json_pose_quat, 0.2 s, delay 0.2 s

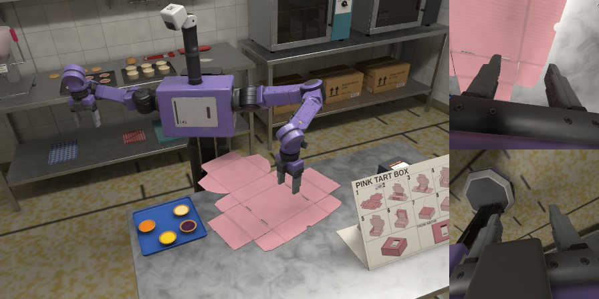R 292 -421 1167, 1 0 -100, 1 -100 0, 70. L 497 401 1019, 0 0 -100, 74 67 0, 64. Base. Camera 1534 337 1838, -83 -13 -54, -11 99 -7
{"right": {"position": [0.292, -0.421, 1.167], "rotation": [0.002, -1.000, -0.006, -0.004], "gripper": 0.070}, "left": {"position": [0.497, 0.401, 1.019], "rotation": [0.001, -0.408, -0.913, 0.000], "gripper": 0.064}, "base": [0.000, 0.000, 0.000]}

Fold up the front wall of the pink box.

{"right": {"position": [0.308, -0.328, 1.129], "rotation": [0.026, -0.996, -0.080, -0.041], "gripper": 0.050}, "left": {"position": [0.506, 0.412, 1.006], "rotation": [0.002, -0.404, -0.915, 0.000], "gripper": 0.000}}
